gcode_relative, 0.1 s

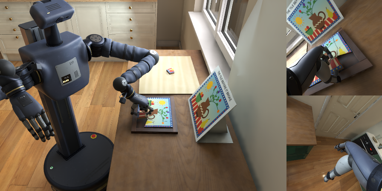R 420 -321 313, 0 0 -100, 100 0 0, 96, tips 15 -12 123, 21 106 124, 4 106 125, -13 107 122, -28 104 102. L 456 175 37, 1 -1 -100, -77 -64 0, 28, tips 17 -18 107, 16 -77 108, 6 -45 63, -10 -42 56, -22 -42 51. Base. Camera 1071 -532 891, -51 60 -61, 77 64 -1

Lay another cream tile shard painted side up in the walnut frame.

T2 G91 G1 X-0.1 Y-0.3 Z-2.3 A-0.6 B-0.4 C0.1 S13.0
